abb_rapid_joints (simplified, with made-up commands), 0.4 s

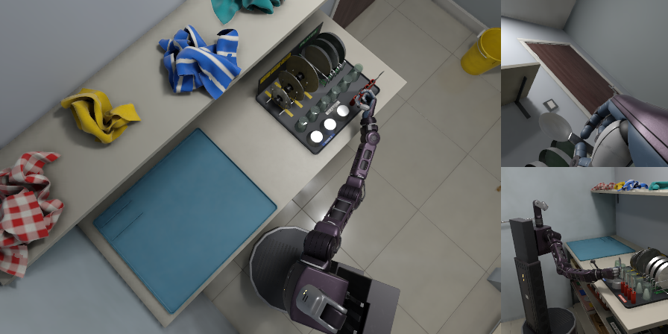R joints 150 134 -84 55 124 -26 -10, 76 -823 151, 89 -44 11, -45 -86 26, 1, tips 15 27 90, 16 47 92, 6 36 55, -8 33 50, -17 32 45. Torso joints 585. Base. Camera 318 -131 1290, 7 -20 -98, -94 -34 0
MoveAbsJ [150.2,133.9,-83.8,55.1,124.0,-25.5,-10.3], v10, fine, tool0;
g_MoveTo 1.5;
Set_thumb [14.7,27.3,90.5];
Set_index [15.7,46.6,91.8];
Set_middle [5.6,36.1,54.9];
Set_ring [-8.3,32.9,50.2];
Set_little [-17.2,32.3,45.1];
Set_torso [584.6];
Set_base [0.0,0.0,0.0];

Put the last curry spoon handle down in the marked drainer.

MoveAbsJ [137.2,132.7,-89.7,52.1,124.9,-18.4,12.2], v150, fine, tool0;
g_MoveTo 0.3;
Set_thumb [15.3,31.7,88.7];
Set_index [16.4,42.5,89.6];
Set_middle [5.6,36.2,54.9];
Set_ring [-8.5,33.2,49.8];
Set_little [-16.6,32.2,45.2];
Set_base [0.1,0.2,0.0];
